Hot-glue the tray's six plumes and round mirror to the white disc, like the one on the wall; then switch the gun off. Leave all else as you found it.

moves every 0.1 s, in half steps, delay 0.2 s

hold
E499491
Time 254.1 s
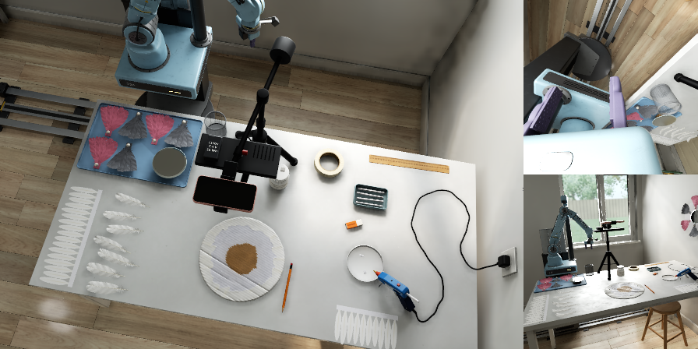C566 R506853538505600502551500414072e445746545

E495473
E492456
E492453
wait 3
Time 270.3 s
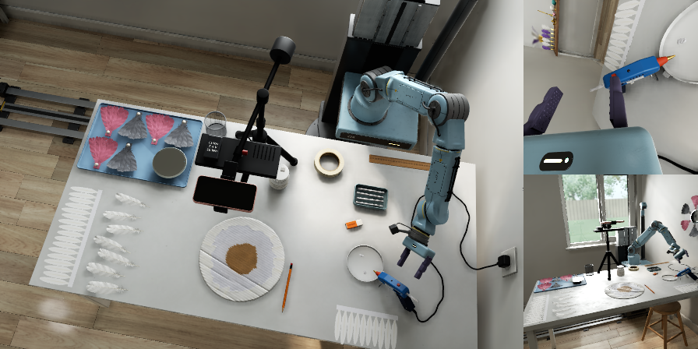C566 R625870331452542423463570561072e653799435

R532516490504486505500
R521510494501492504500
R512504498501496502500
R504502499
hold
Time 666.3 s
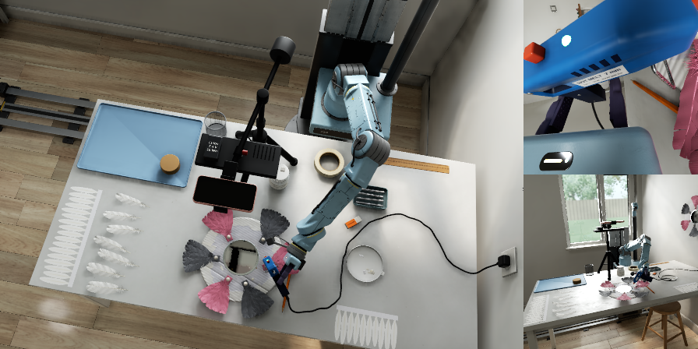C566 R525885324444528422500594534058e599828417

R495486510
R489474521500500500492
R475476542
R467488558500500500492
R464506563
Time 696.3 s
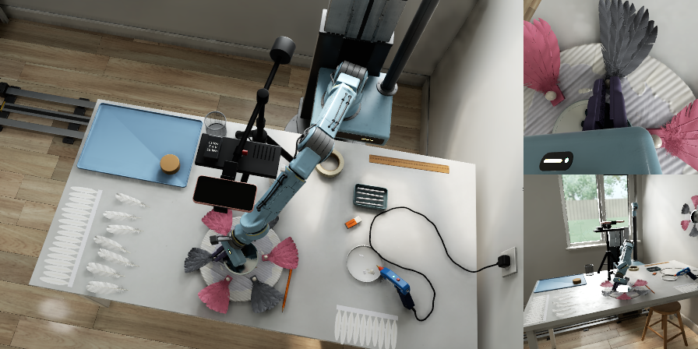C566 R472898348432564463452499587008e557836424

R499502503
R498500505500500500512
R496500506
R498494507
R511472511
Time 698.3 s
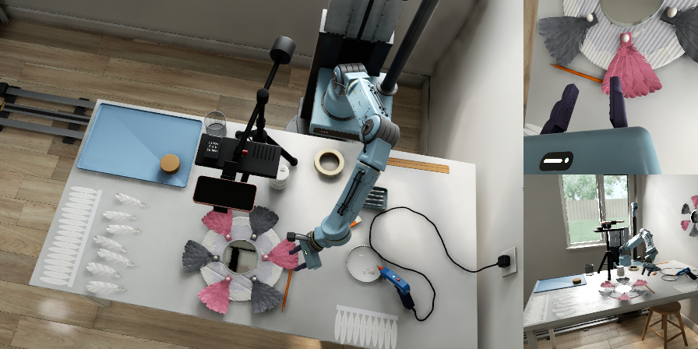C566 R540881345438576480478507597049e603815424

R613492487494498500500
R613494487492494501503
R613494487490492502500
R608496486488492502500
R611496487487488505500
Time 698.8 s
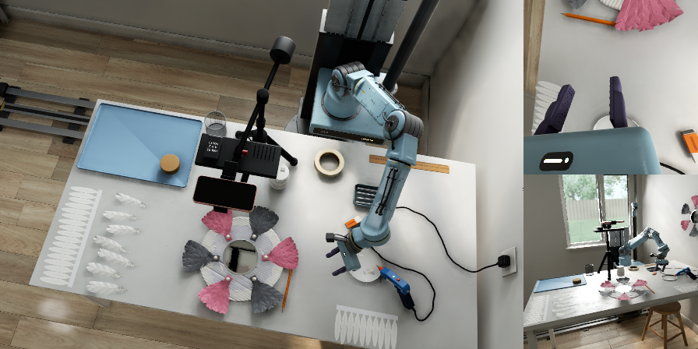C566 R570879341439575474476514596053e622813428

R613496487485486506500e579510527
R613498487486484508500
R613500487484484508500
R611498487484484508500
R610498485484484508500
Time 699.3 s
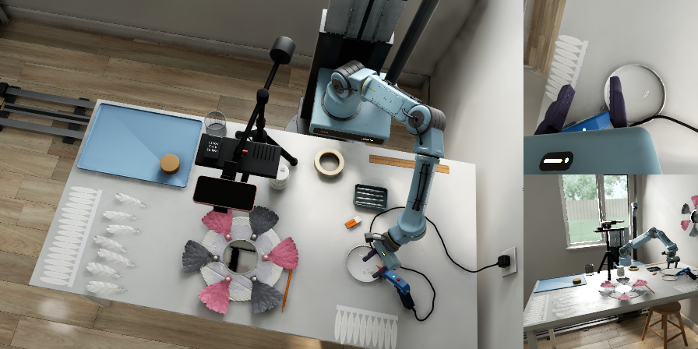C566 R601878338439567457464525590053e642815435

R610498485484482508500
R600498487486484508500
R583498492490488506500
R557500493491492504500
R529500497
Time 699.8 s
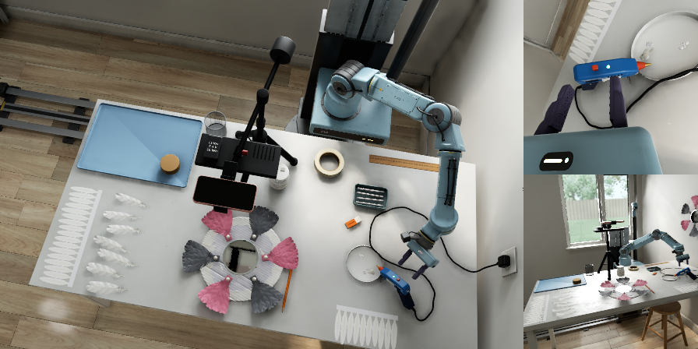C566 R629877334443555439449534579053e659822442

R508500499498498501500
hold
hold
R478500487
R455500472
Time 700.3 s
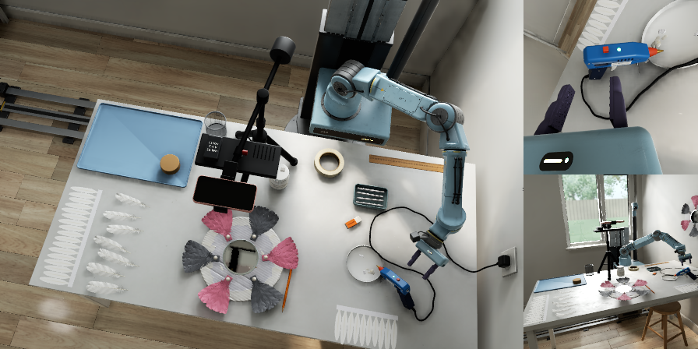C566 R635877333444552436446536576053e663825444

R445502463
R453506467
R467516470
R487522477500500500493
R499514485
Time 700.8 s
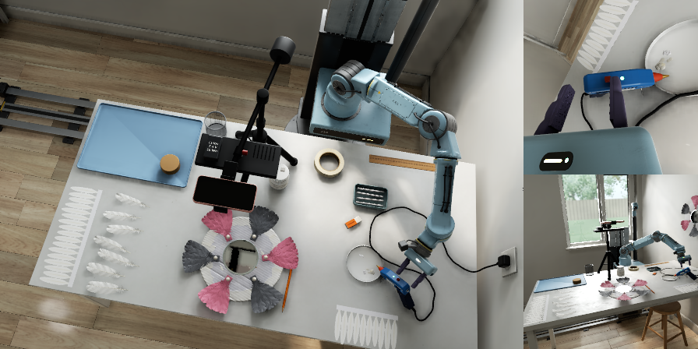C566 R624878326444552436446536577053e656826437

R502502493500500500490
R504498494
R504498494500500500490
R507496491
R507496491
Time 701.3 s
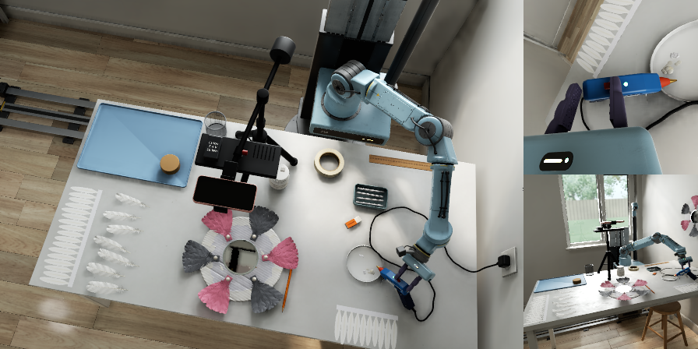C566 R623880323444552436446536577041e654830434

R504498494
hold
R500498500
hold
hold
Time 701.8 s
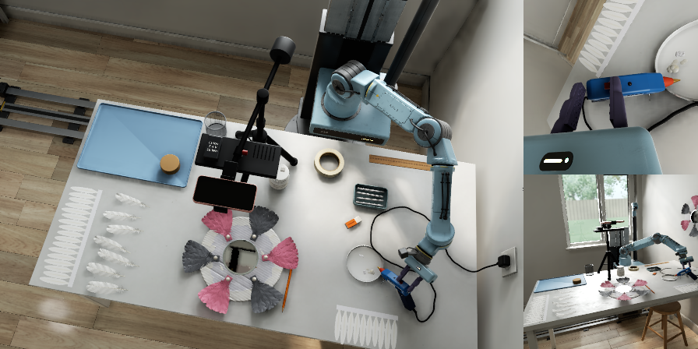C566 R625880321444552436446536577036e653831433

R496502506500500500510
R492502512e511494511
R493486520e512480519
R498464529e511462528
R519448544e519450544
R541448555500500500512e530448557
R551442560e530450561
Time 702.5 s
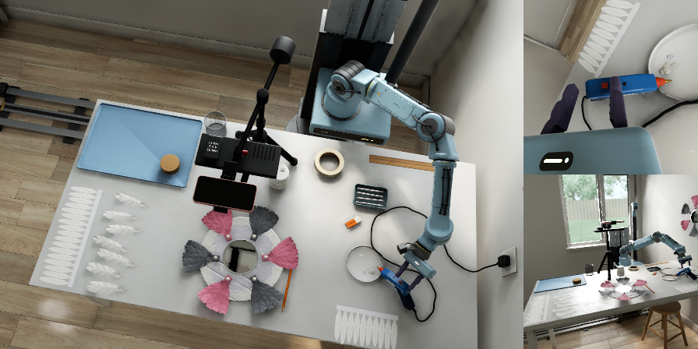C566 R623876325444552436446536576046e655826436

R548434559500500500517e524448562
R549430556e517450560
R546428553502500499507e513454557
R543430550e509460552
R541434546e506464549
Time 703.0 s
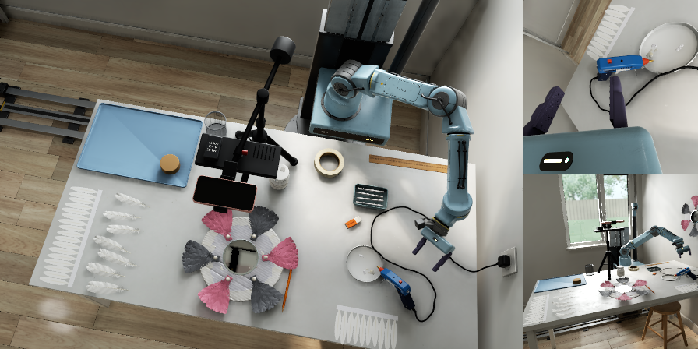C566 R636859341444552435446536576070e662812453

R533450536501500502500e504474537
R523466526
R511482513
R503494503
R499500498
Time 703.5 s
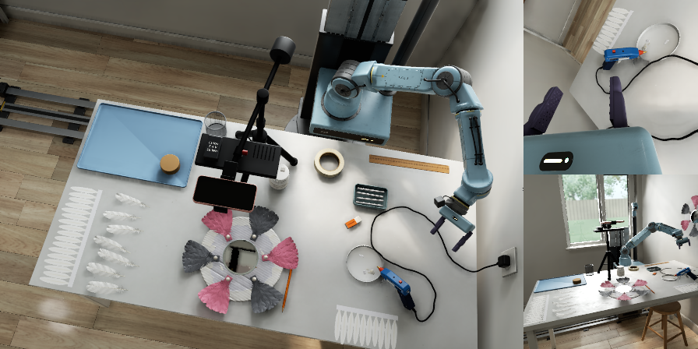C566 R645844352444553436446535576072e663803464

hold
hold
hold
hold
hold
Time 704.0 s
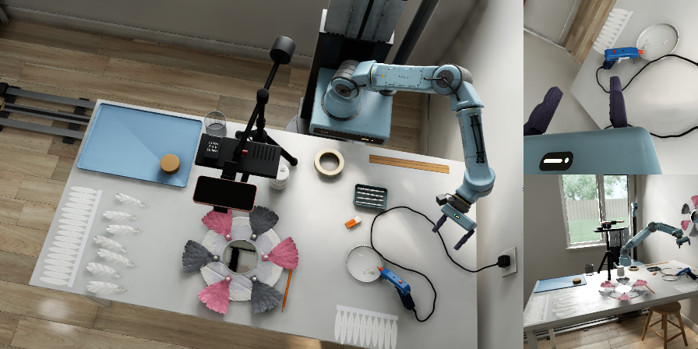C566 R646843352444553436446535576072e663803465

hold
hold
hold
hold
hold
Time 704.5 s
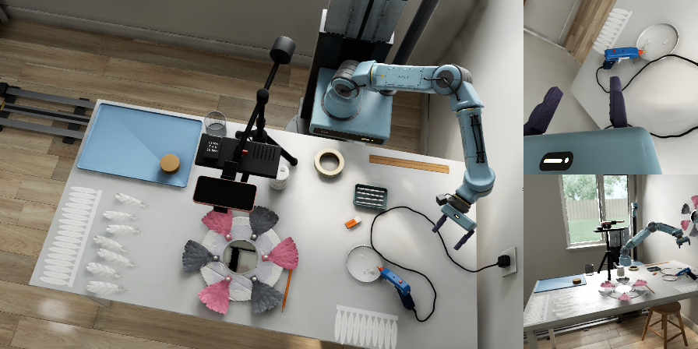C566 R646843352444553436446535576072e663803465

done
